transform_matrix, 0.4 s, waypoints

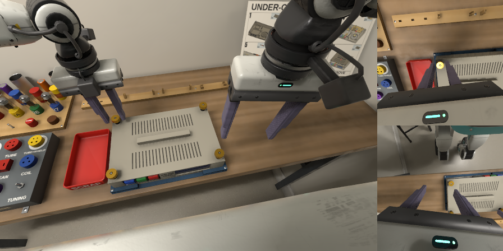R 307 -171 167, 0 0 -100, 19 98 0, 90. L 469 152 88, 0 0 -100, 10 -100 0, 34. Base. Head -10 55. Camera 141 -12 464, 56 -10 -82, -17 -99 0
right matrix: -0.982 0.189 0.000 0.307 0.189 0.982 0.001 -0.171 0.000 0.001 -1.000 0.167; gripper: 0.090
left matrix: 0.995 0.096 -0.003 0.469 0.096 -0.995 0.000 0.152 -0.003 0.000 -1.000 0.088; gripper: 0.034
base: 0.000 0.000 0.000
head: -0.173 0.961

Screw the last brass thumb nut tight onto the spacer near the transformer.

right matrix: -0.982 0.189 0.000 0.307 0.189 0.982 0.001 -0.172 0.000 0.001 -1.000 0.167
left matrix: 0.995 0.095 0.000 0.468 0.095 -0.995 0.000 0.172 0.000 0.000 -1.000 0.143; gripper: 0.075
